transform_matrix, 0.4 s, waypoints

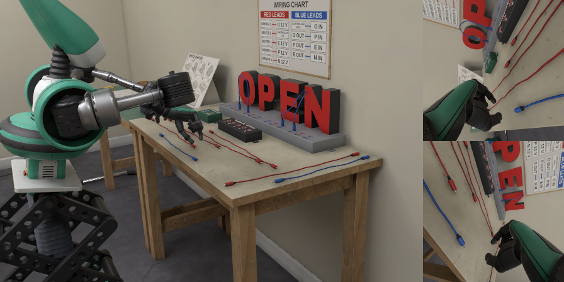R 501 -31 91, 17 -59 -79, 98 15 9, 11, tips 15 28 124, 15 66 125, 6 44 74, -10 40 66, -22 39 59. L 505 350 78, -10 59 -80, -96 -28 -9, 12, tips 15 -28 124, 15 -66 125, 7 -44 74, -10 -40 66, -21 -39 60. Base. Camera -77 -1447 578, 39 87 -31, 90 -43 -6
right matrix: -0.068 0.984 0.166 0.501 0.792 0.154 -0.591 -0.031 -0.607 0.091 -0.789 0.091; gripper: 0.011; thumb: 0.015 0.028 0.124; index: 0.015 0.066 0.125; middle: 0.006 0.044 0.074; ring: -0.010 0.040 0.066; little: -0.022 0.039 0.059
left matrix: 0.274 -0.957 -0.098 0.505 -0.756 -0.277 0.593 0.350 -0.594 -0.088 -0.799 0.078; gripper: 0.012; thumb: 0.015 -0.028 0.124; index: 0.015 -0.066 0.125; middle: 0.007 -0.044 0.074; ring: -0.010 -0.040 0.066; little: -0.021 -0.039 0.060
base: 0.000 0.000 0.000

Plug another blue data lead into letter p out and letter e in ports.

right matrix: -0.118 0.975 0.190 0.498 0.702 0.217 -0.678 -0.001 -0.702 0.053 -0.710 0.045; gripper: 0.012; thumb: 0.015 0.029 0.124; index: 0.016 0.066 0.126; ring: -0.010 0.040 0.065; little: -0.021 0.039 0.059
left matrix: 0.174 -0.976 -0.128 0.490 -0.692 -0.214 0.690 0.351 -0.701 -0.032 -0.713 0.042; middle: 0.007 -0.044 0.075
